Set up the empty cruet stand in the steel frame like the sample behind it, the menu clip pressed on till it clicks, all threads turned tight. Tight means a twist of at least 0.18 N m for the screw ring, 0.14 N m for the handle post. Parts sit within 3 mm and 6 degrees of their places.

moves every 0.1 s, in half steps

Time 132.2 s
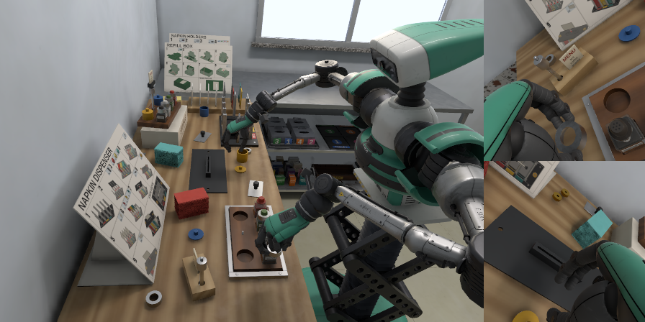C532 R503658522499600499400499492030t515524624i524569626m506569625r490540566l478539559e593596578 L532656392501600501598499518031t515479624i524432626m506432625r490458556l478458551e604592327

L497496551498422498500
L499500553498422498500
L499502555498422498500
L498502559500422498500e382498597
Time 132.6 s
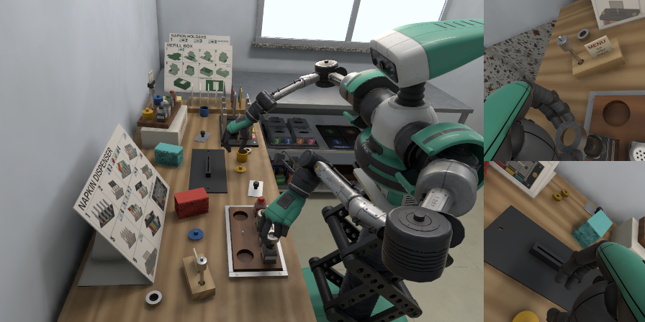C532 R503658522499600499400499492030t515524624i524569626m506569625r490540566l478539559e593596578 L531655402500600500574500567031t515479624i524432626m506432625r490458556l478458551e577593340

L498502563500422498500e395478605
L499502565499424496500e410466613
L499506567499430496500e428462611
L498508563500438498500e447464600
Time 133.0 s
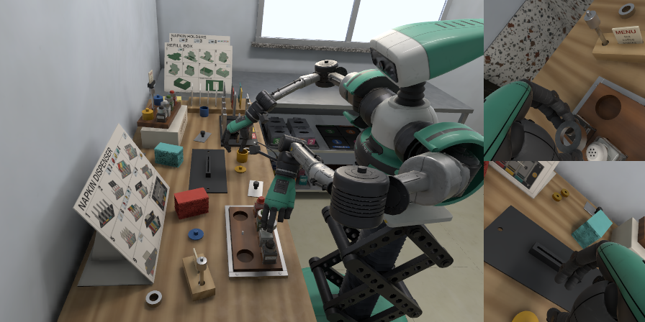C532 R503658522499600499400499492030t515524624i524569626m506569625r490540566l478539559e593596578 L530656415500600500530500595031t515479624i524432626m506432625r490458556l478458551e559587361

L498516543500458498500e467476571
L499520520500476500500e485490536
L501516504500490500500
hold
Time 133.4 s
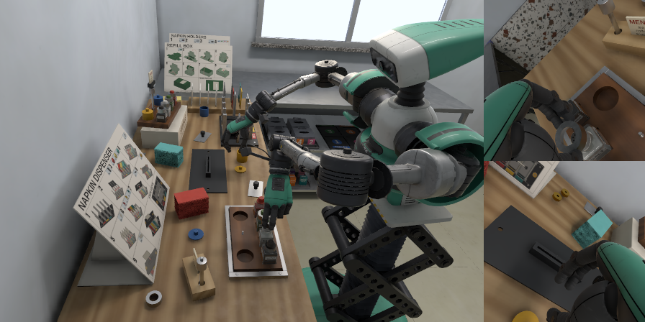C532 R503658522499600499400499492030t515524624i524569626m506569625r490540566l478539559e593596578 L530659421500600500509500600031t515479624i524432626m506432625r490458556l478458551e554584372

hold
hold
hold
L500502500502500500500e500494502
L500504498502500502500e502488500
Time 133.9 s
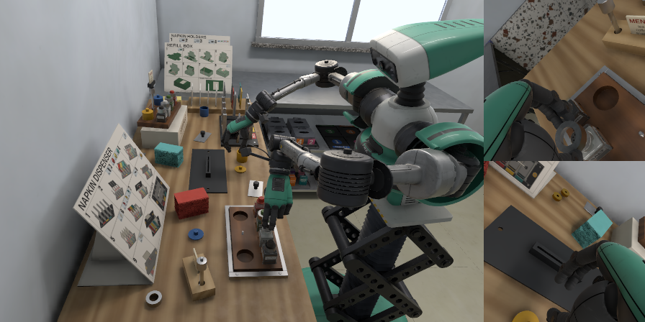C532 R503658522499600499400499492030t515524624i524569626m506569625r490540566l478539559e593596578 L530659421500600500509500600031t515479624i524432626m506432625r490458556l478458551e554584372

L500506498e501488504
L500508500e500496500
L500512500e498500502
L500512500e499498504
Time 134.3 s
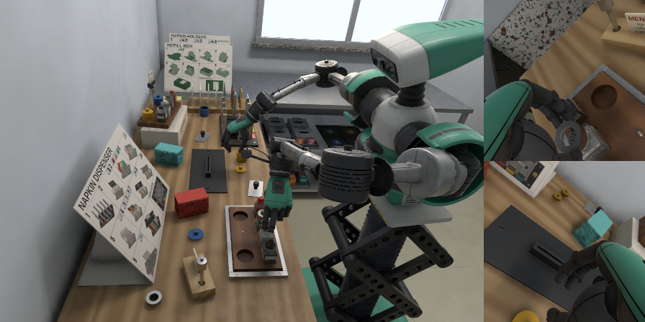C532 R503658522499600499400499492030t515524624i524569626m506569625r490540566l478539559e593596578 L530661421500600501509499600031t515479624i524432626m506432625r490458556l478458551e554583372

L500510500e499498504
L502510500e499502504
L502512500
L500512500
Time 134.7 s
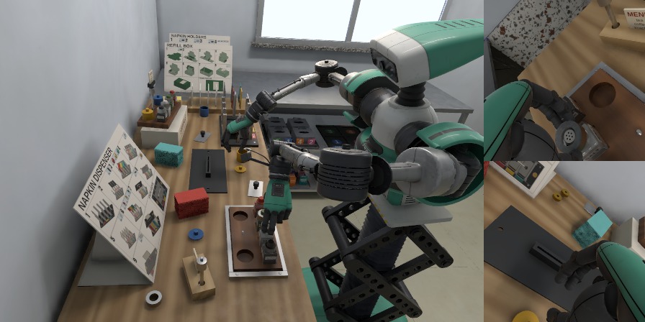C532 R503658522499600499400499492030t515524624i524569626m506569625r490540566l478539559e593596578 L530664421500600501509499600031t515479624i524432626m506432625r490458556l478458551e554583373

L500512500
L500508500
hold
hold
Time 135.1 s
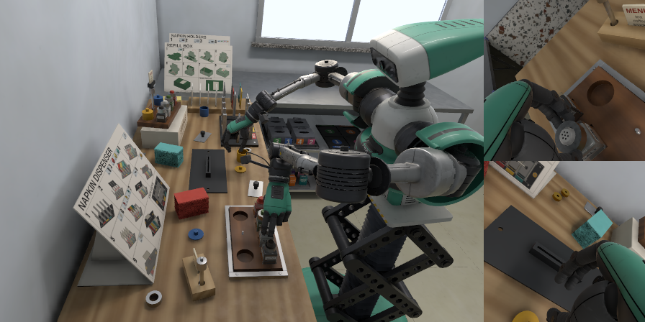C532 R503658522499600499400499492030t515524624i524569626m506569625r490540566l478539559e593596578 L530665421500600501509499600031t515479624i524432626m506432625r490458556l478458551e554584373

L500502500500544500500
L498502500500588500500e516470470
L498502500500608500500
L500502500500610500500e533462447
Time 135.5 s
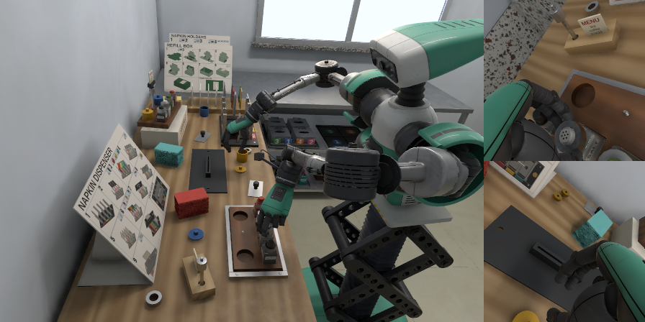C532 R503658522499600499400499492030t515524624i524569626m506569625r490540566l478539559e593596578 L530666421500600501554499584031t515478624i524432626m506432625r490458556l478458551e557580368

L500500500500612500500
L500502502502612500500
L501502504502610500500e567518402
L502500502502610500500e582548392
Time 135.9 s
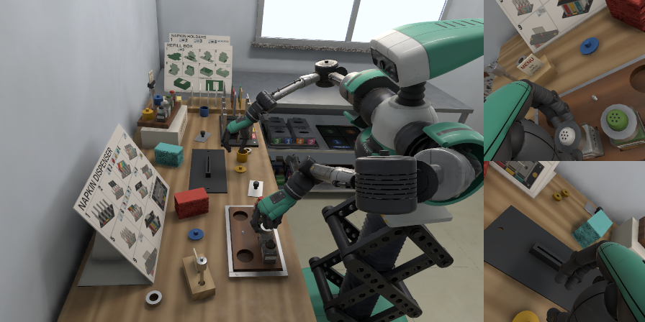C532 R503658522499600499400499492030t515524624i524569626m506569625r490540566l478539559e593596578 L529666421501600501595498530031t515478624i524432625m506432625r490458556l478458551e567576352

L502502500502612502500e589556401
L502502500502610502500
L502502500502596502500
L502502502502582500500
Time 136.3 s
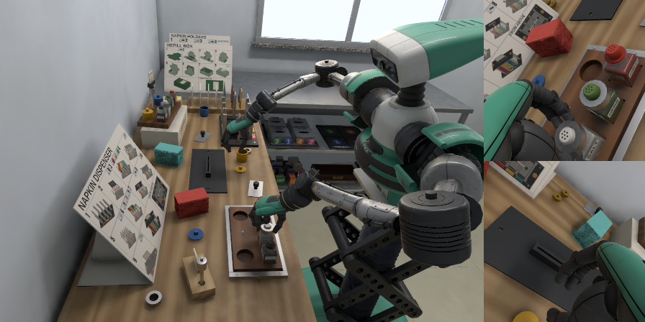C532 R503658522499600499400499492030t515524624i524569626m506569625r490540566l478539559e593596578 L530666422502600500589498455031t516478624i524432626m506432625r490458556l478458551e581581338

L500502502502570500500t500486497i499508498m500506499
L498500500502546500500t500495499i500503499m500502499
L498500500502520500500t501500500i500499500m500499500e500498500
L500500500t501501500i500498500
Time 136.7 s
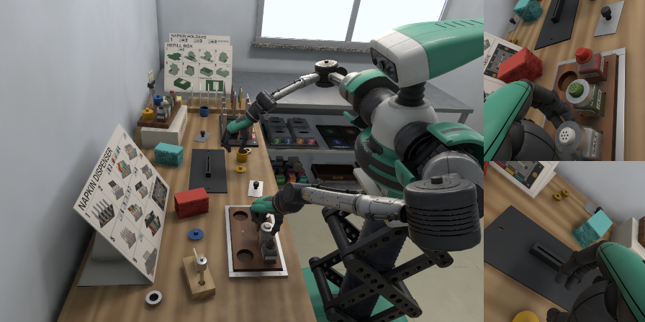C532 R503658522499600499400499492030t515524624i524569626m506569625r490540566l478539559e593596578 L530666422501600500563499422033t515480624i524432625m506432625r490458556l478458551e581577339

L502500500500494500500t500501500i500498500m500498500
Re500498500 L502502500500470500500t500502500i500498500m500497500e508536487
L502502500500442498500t500505500i500493500m500493500r500501502l500501501e510562483
L498500498500420500500t500506500i500492500m500492500r500503503
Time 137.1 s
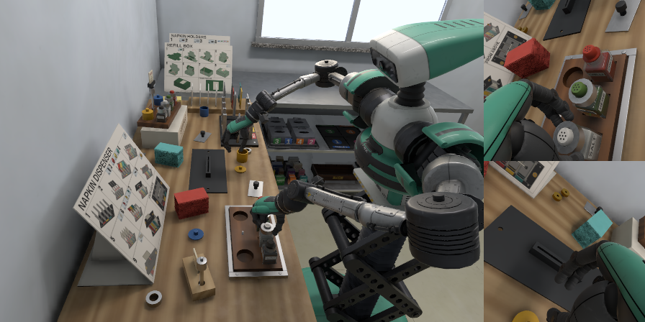C532 R503658522499600499400499492030t515524624i524569626m506569625r490540566l478539559e593596578 L530666422502600500577498436040t516483624i524428626m506427625r490458556l478458551e583584337

L498498498500406502500t500503500r500501505l501502505
L498496500500396502500t499500500r500501504l501501503
L498498500500390500500t500499500r500500503l501501506e431520554
L498498500498388500500r500500502
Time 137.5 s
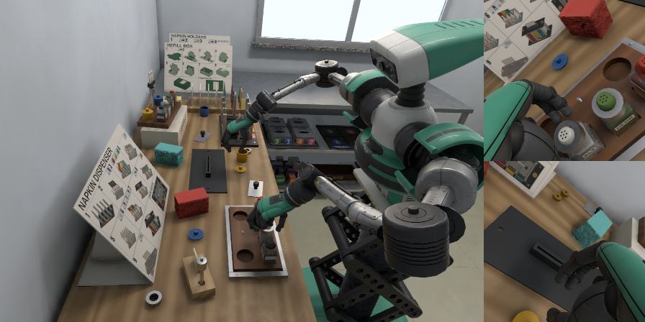C532 R503658522499600499400499492030t515524624i524569626m506569625r490540566l478539559e593596578 L530666421501600502600499492049t515486624i524422625m506422625r490460561l479460555e575591342

L500500500498388500500r500500502l500501504e420520582
L502500500498390498500t500496500i500503500m500503500r500500504l500500502
L502500500498390498500i499502500m500501500e442532581
L502500500498390498500t500490499i499505499m500504499r500499500l500500499e450508579
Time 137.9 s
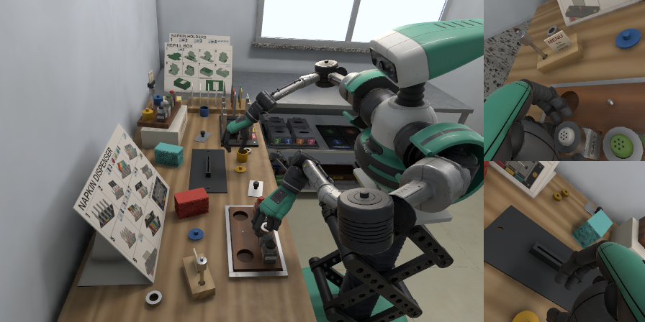C532 R503658522499600499400499492030t515524624i524569626m506569625r490540566l478539559e593596578 L529666421500600502569498572044t515483624i524424626m506423625r490460566l479461560e561597357

L504500499498390498500t500499500i500502500m500501500r500500501l501500500e455470581
L502498500498398498500t500493499i500504500m500504500r500500499l500500499e464450574
L502498500498436498500t500503501i500499501m500500501r500500501l500500501
L500496500e493484519
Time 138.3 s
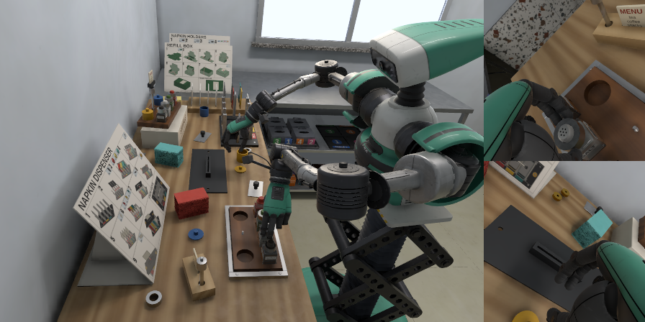C532 R503658522499600499400499492030t515524624i524569626m506569625r490540566l478539559e593596578 L530666421498600501510499599037t515478624i524427626m506426625r491460565l479461559e554591370

L502498500500496498500t500505501i500498500
Lt500502500
L500500500
Lt500495500i500505500m500503500
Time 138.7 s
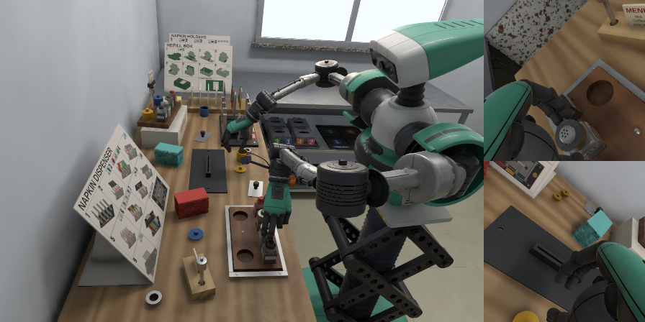C532 R503658522499600499400499492030t515524624i524569626m506569625r490540566l478539559e593596578 L530666421499600501509499600042t515482625i524425626m506425625r490460566l479461560e554590371

L500500500500502500500t500494500m500505500e500490502
L498498500t500494500i500506500m500505500e499482506
L498496500498502498500t500499500i500503500m500505500e497480510
L500498500497502496500t500497499m500501499e497486510
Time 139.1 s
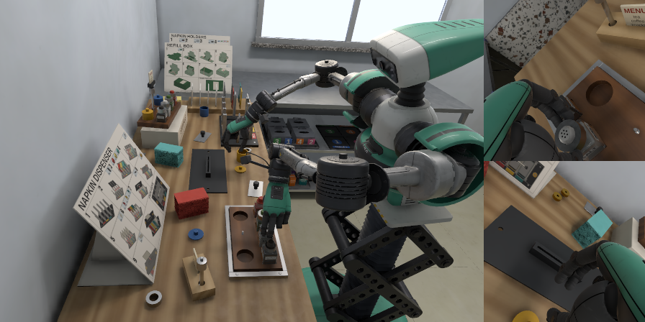C532 R503658522499600499400499492030t515524624i524569626m506569625r490540566l478539559e593596578 L530666421500600500510500600034t515479625i524429626m506430626r490460566l479461560e554587372

Lt501490498i500505499m500503499r500500499l500500499
L500500500500510498500t501482496i499507498m500506498r500500497l501500497
L500500500500546500500t502479494i499510497m500508497
L500498498500584500500t502480495m500508497r500500497l501499497e516468470
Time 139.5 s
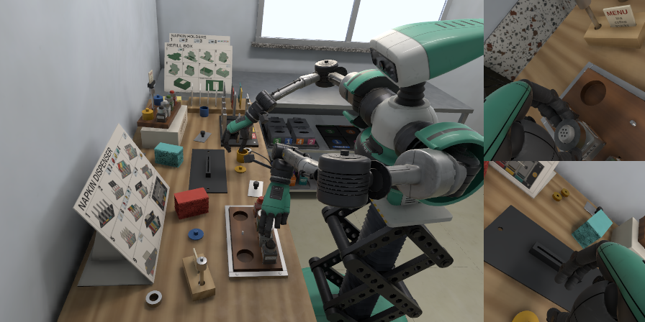C532 R503658522499600499400499492030t515524624i524569626m506569625r490540566l478539559e593596578 L529666421501600500523500597032t515477624i524430626m506430625r491460564l479461557e554585372

L502498498500604500500i499511497m500509497r499500497l501500497
L502498498500608500500t501481495l500500498
L502498500500610500500r500500497l500500498
L500500500500610502500
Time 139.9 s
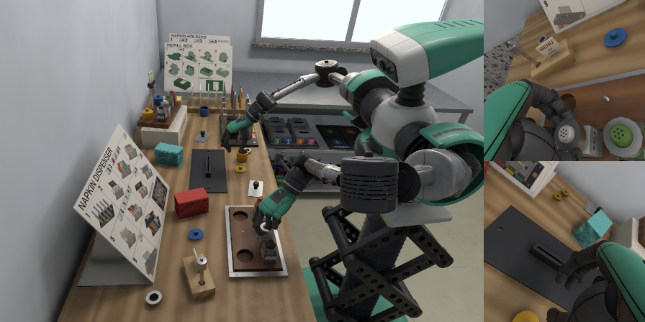C532 R503658522499600499400499492030t515524624i524569626m506569625r490540566l478539559e593596578 L530666421501600499589499546031t516476624i524430625m506430625r490460560l479460554e561579360

L500500500502610500500r500499497l500499498e570502408
L502498500502610500500e585526398
L500498500502610502500e587530409
L500500498502608502500r500499498l500499498
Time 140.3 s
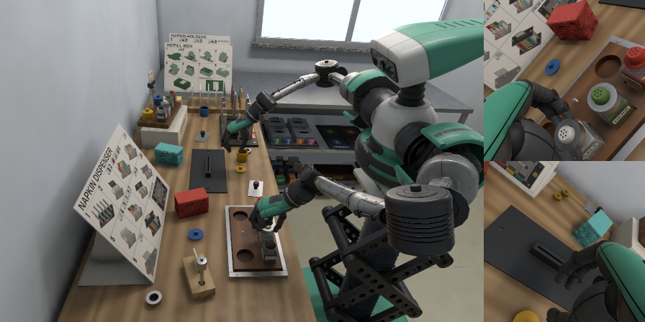C532 R503658522499600499400499492030t515524624i524569626m506569625r490540566l478539559e593596578 L530666421501600498595499470031t516476624i524430625m506430625r490459558l478459553e576582342

L500500498502594500500
L500498500504582499500
L500498500504568499500t500486497i499507498m500506498r500499500
L498498498502542500500t500496500i500502500m500502500r500500501
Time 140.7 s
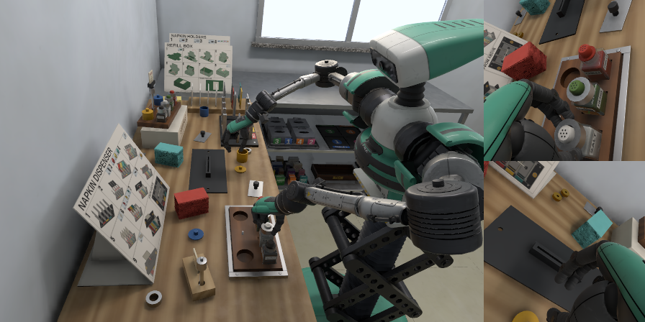C532 R503658522499600499400499492030t515524624i524569626m506569625r490540566l478539559e593596578 L530666421500600499566499425032t515477624i525430625m506430625r490458556l478459551e582577339

L496498499500516500500t500501500i500499500m500499500l500500501
Lt500501500i500499500m500499500
L500498500500494500500t500501500i500498500m500498500e505516491
Re500500500 L502500502500468500500t500502500i500498500m500497500e513548480
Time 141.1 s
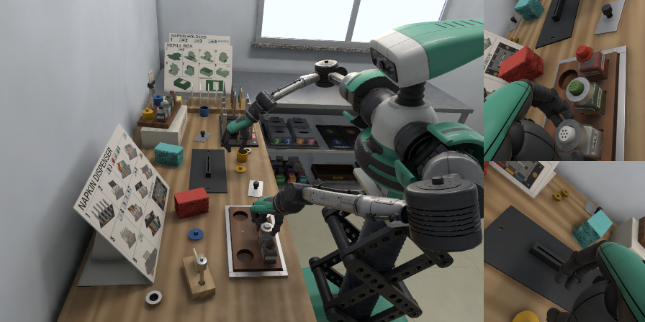C532 R503658522499600499400499492030t515524624i524569626m506569625r490540566l478539559e593596578 L530666421500600499566499425036t515479625i525428625m506428625r490458557l478459552e581576339

L502500500500438500500t500506500i500494500m500494500r500501501l500501501e511570478
L500500498500418500500i499494500m500494500r500501502l501502503
L498498498500404502500r500501506l500501502
L498498502500396502500l501501506e443524540
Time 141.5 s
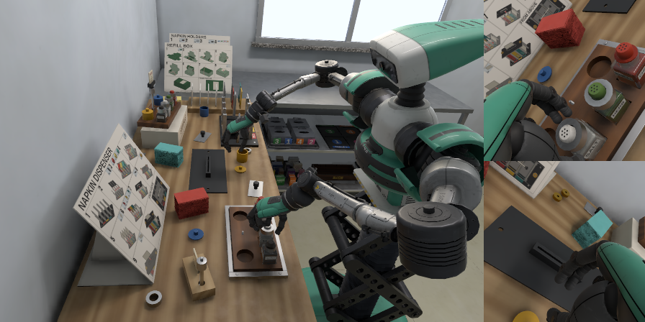C532 R503658522499600499400499492030t515524624i524569626m506569625r490540566l478539559e593596578 L530666421501600500597499475048t515485625i524422625m506422625r491460561l478460554e580588338

L499498504500390502500r500501503
L498498502498388500500r500500502e417518576
L500500500498388500500r500500502
L500500502498390500500t500496500i500503500m500503500r500500503l500500501e431528586
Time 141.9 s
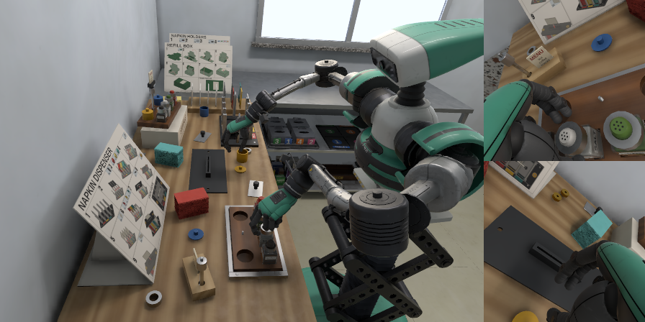C532 R503658522499600499400499492030t515524624i524569626m506569625r490540566l478539559e593596578 L529666421500600501586499551048t515485625i524422625m506422625r491460565l479461559e566592351

L502502502498390498500t500494500i500502500m500502500r500500501e443530583
L502500502497390496500t499499500i500501500m500501500r500500501e451502581
L502500502497390496500t499500500i500501500m500501500e458468578
L500498500496402499500e467450571
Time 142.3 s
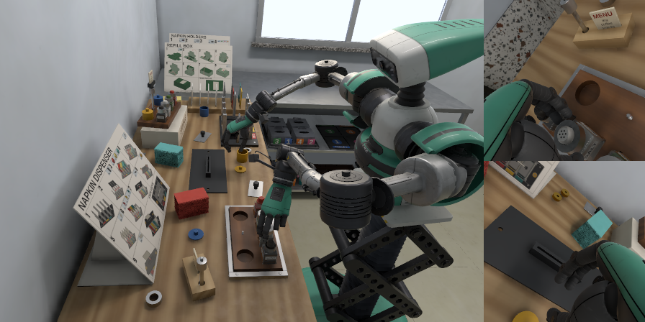C532 R503658522499600499400499492030t515524624i524569626m506569625r490540566l478539559e593596578 L530666421501600501526499597043t515482625i524424625m506424625r491460566l479461560e556593367

L500496500496440501500
Li500501500
hold
hold
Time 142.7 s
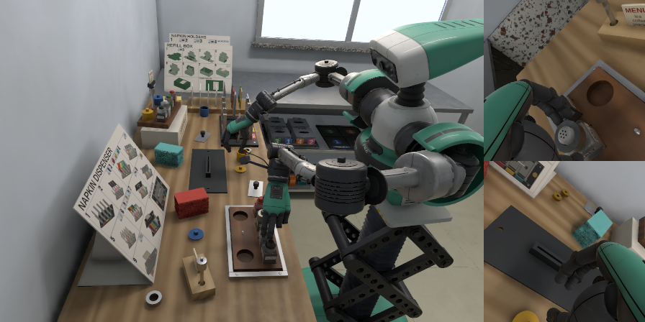C532 R503658522499600499400499492030t515524624i524569626m506569625r490540566l478539559e593596578 L530666421501600499509501600042t515482625i524425625m506425625r491460566l479461560e554589372

L502500500t500495500i500504500m500504500e499488506
L502500502502502500500t500494500i500505500m500505500e499480508
Lt500494500i500505500m500505500e501480504
Lt500497500i500505500m500505500
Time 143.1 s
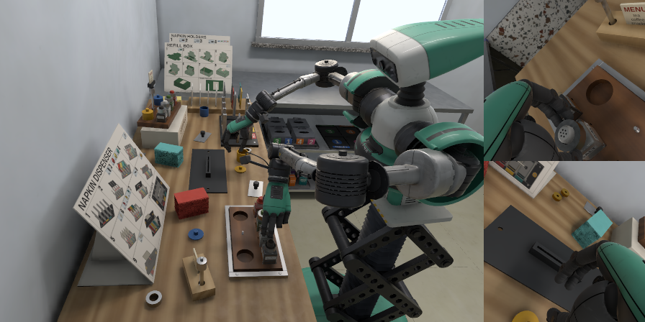C532 R503658522499600499400499492030t515524624i524569626m506569625r490540566l478539559e593596578 L530666421501600500510500600035t515478625i524429626m506429625r491460566l479461560e554586373

Lt500495499i500502500m500502500e500490502
L500500498500508500500t501488497i499505499m500504498r499499498l500500498
L500500500500542500500t502480495i499508498m500507497r500500497l501500497
L500500500500582500500t501480495i499509498m500508497r500500497
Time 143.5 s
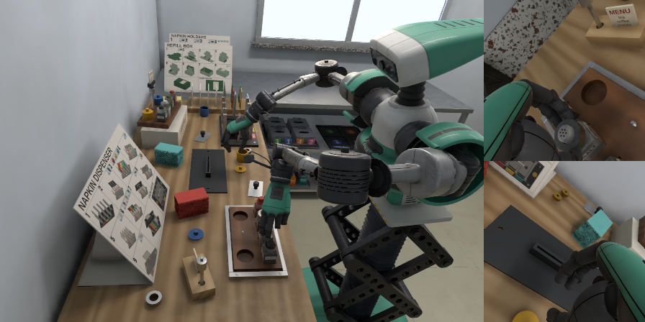C532 R503658522499600499400499492030t515524624i524569626m506569625r490540566l478539559e593596578 L530666421501600500521500598032t515477625i524430626m506429625r490460564l479461558e554584372

L502500498500604500500t501480494i499510497m500509497r500500497l501499497
L502500498500608500500r500500497
L502500500500610500500t501480495r500500497l500500498
L500500500502610500500r500500497l500500498e554472424
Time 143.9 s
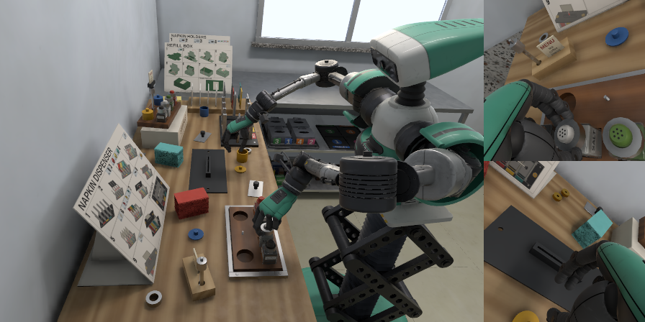C532 R503658522499600499400499492030t515524624i524569626m506569625r490540566l478539559e593595578 L530666421501600499588499548031t515476624i524430625m506430625r490460560l479460555e560579361

L502498500502610500500e568492410
L502498500502610502500r500499497l500499498e583530398
L502498500502608502500e591550399
L500500498502606502500
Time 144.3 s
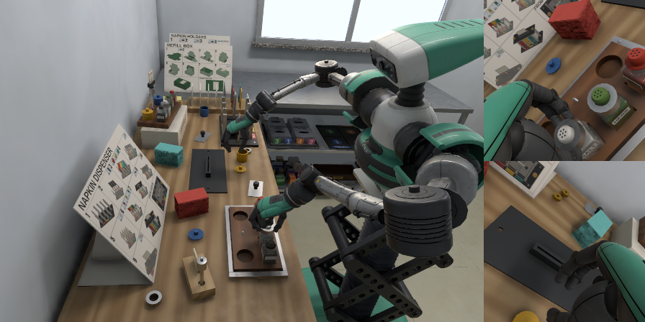C532 R503658522499600499400499492030t515524624i524569626m506569625r490540566l478539559e593596579 L530666421501600499596498473031t515476624i524430625m506430625r491459557l479459552e575582342

L500500498502594500500r499499499l500499499
L500500498502582500500
L500500500504572499500t500484496i499508498m500507498
L498498498504548499500t500494499i500503500m500503500r501500500e503480504
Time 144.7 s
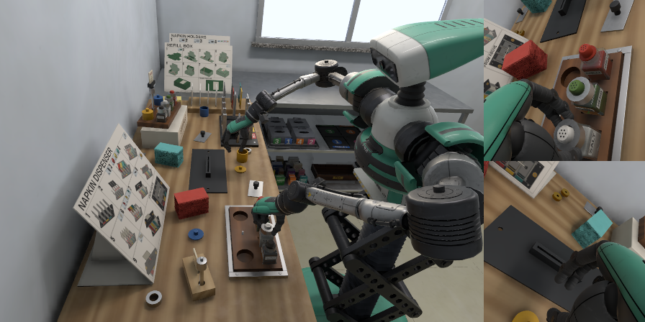C532 R503658522499600499400499492030t515524624i524569626m506569625r490540566l478539559e593596578 L530666421501600500566499425032t515476624i524430625m506429625r490458557l478458551e582579338

L498498498502520500500t501500500i500499500m500499500l500501501
Lt500501500i500499500
L500500500500498500500t500501500i500498500m500498500
Re500502500 L502500502500474500500t500502500i500498500m500498500e508538487
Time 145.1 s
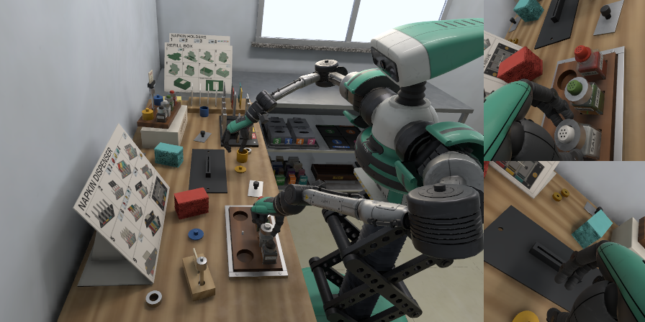C532 R503658522499600499400499492030t515524624i524569626m506569625r490540566l478539559e593595578 L530666421501600500565499424036t515478625i524427625m506427625r491459557l478459552e582578338

L502500502500444500500t500506500i500495500m500495500r500501501e513568480
L500500498500422500500t500507500i500495500m500494500r499500503l500500502e503570490
L496496499500408500500t500505500r499501503l501502503
L498498500498396500500i499498500m500499500r499501507l501501505
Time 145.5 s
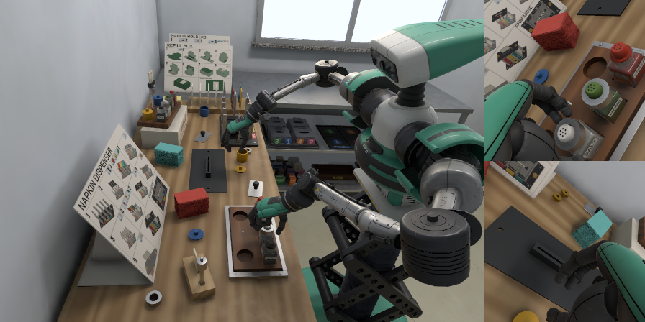C532 R503658522499600499400499492030t515524624i524569626m506569625r490540566l478539559e593596578 L530666421502600500596498471048t515485625i524422625m506421625r490460560l478461555e582590336

L498498502498390500500e425522559
L498498502498388500500r500500504l500500503
L498500502498388500500r500500502e417516584
L500500500496390501500t500496500i500503500m500503500l500500502e425518589
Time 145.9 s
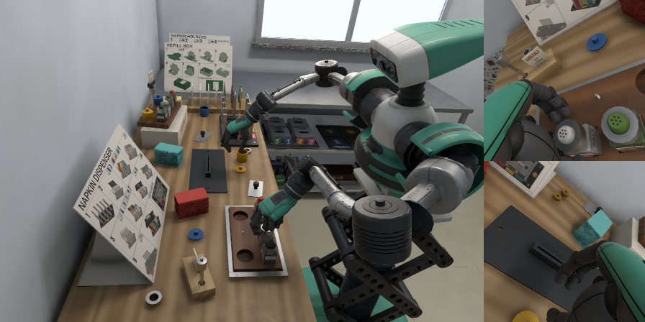C532 R503658522499600499400499492030t515524624i524569626m506569625r490540566l478539559e593596578 L530666421501600501592498539048t515485625i523422625m506422625r490460565l478461559e567595349

L500500500496390499500i500502500m500502500l500500501e437520587
L502500502498390498500t500490498i500504499m500504499r500499498l501500499e447496584
L502502502498390498500t500497500i500502500m500501500r500499500l501500500e453464583
L500496500496396499500t500501500i500501500r500500501e464446576
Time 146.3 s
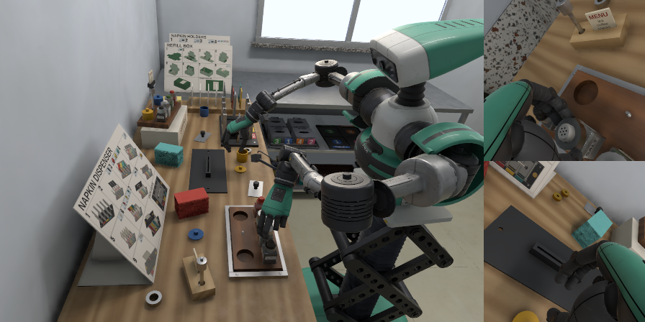C532 R503658522499600499400499492030t515524624i524569626m506569625r490540566l478539559e593595578 L530667421500600501538499592038t515478624i523425625m506426625r490460565l479461559e556594366

L500496500498432498500t500504501l500500501e480462547
L500496500500472498500
L500500500500494498500t500501500
hold
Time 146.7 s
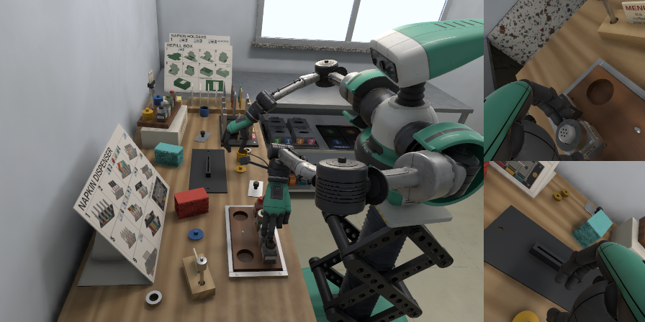C532 R503658522499600499400499492030t515524624i524569626m506569625r490540566l478539559e593596578 L530666421501600500508500600042t515482625i523425625m506425625r490460566l479461560e554589372

L500500500
Lt500496500i500502500m500503500
L500500500500502500500t500495500i500504500m500505500e500490500
L500498500500504500500t500495500i500504500m500505500e499482506
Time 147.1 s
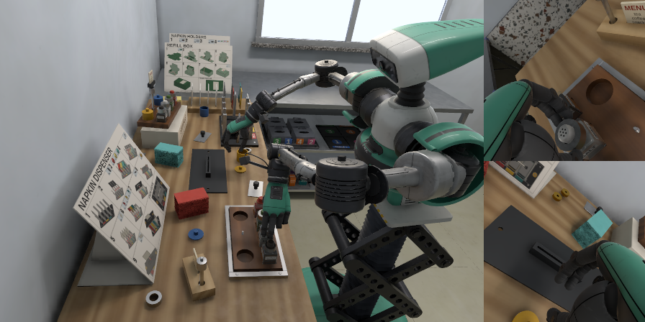C532 R503658522499600499400499492030t515524624i524569626m506569625r490540566l478539559e593596578 L530666421501600500509500600036t515479625i523427625m506428625r490460566l479461560e554589372

L500498500t500495500i500504500m500505500e499480508
Lt500496499i500501500m500501500e499484508
L500500500498500500500t501489497i500504499m500504498r500500498l500500498
L500500498498506500500t501482495i499507498m500507497r500500497
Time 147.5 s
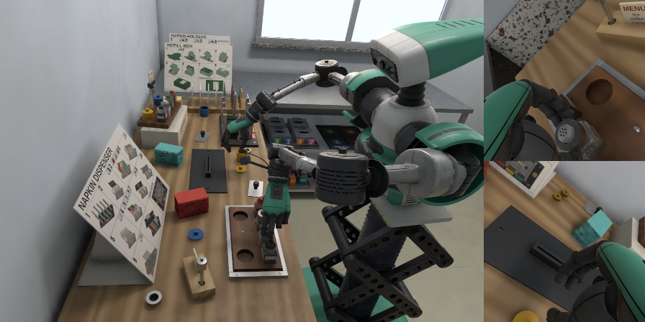C532 R503658522499600499400499492030t515524624i524569626m506569625r490540566l478539559e593595578 L530666421501600500510500599033t515477624i524429625m506429625r490460566l479461559e553586374

L500500498500542502500t501481495i499509498m500509497r500500497l501500497
L500500498502582500500r500500497e516470470
L502500500500604500500i499509498r500500497l501499497e524472452
L500498500500608500500r500500497
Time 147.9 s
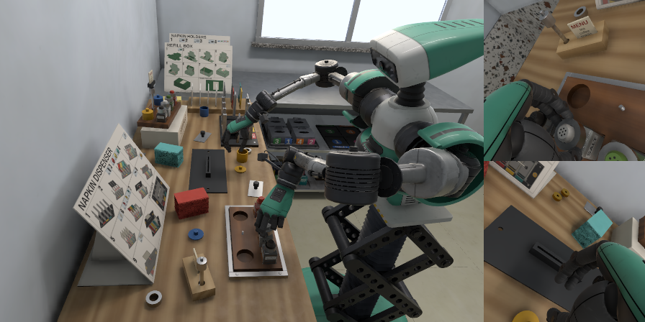C532 R503658522499600499400499492030t515524624i524569626m506569625r490540566l478539559e593596578 L530666421501600499563500578032t515476624i524429625m506430625r490460561l479460555e556581368

L500500500500610500500r500500497l500500498e543476430
L500500498500610500500r500499497l500500498
L502500500502610500500e568500408
L502500500502610500500r500499498l500499498e581530400
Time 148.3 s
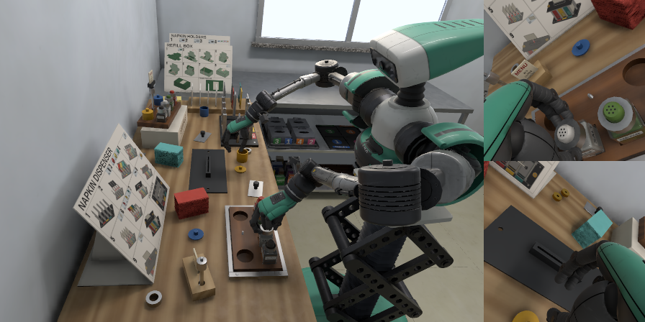C532 R503658522499600499400499492030t515524624i524569626m506569625r490540566l478539559e593596578 L530666421501600499598499521032t515476624i524429625m506430625r490459558l479460553e567578352

L500500500502608502500e589544401
L500498498502606502500
L500500498502596500500r500499499l500499499
L500500500502584500500
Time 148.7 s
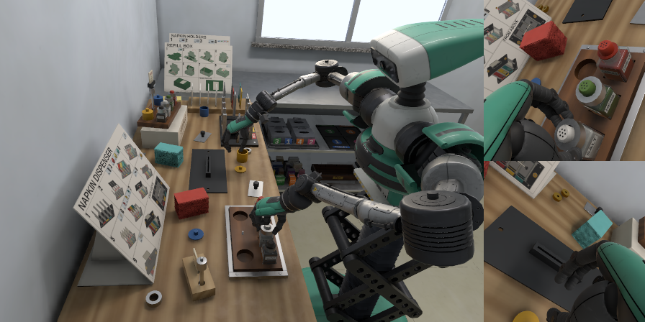C532 R503658522499600499400499492030t515524624i524569626m506569625r490540566l478539559e593595578 L530667421501600498582498443032t515476624i524429625m506430625r490459557l478459551e581582338

L498500500504572499500t501487497i499507499m500507498
L498498498504546499500t500495499i500502499m500502499e503478504
L498498498502520502500t500501500i500499500m500499500r500501501l500501501
Lt500501500i500499500m500499500
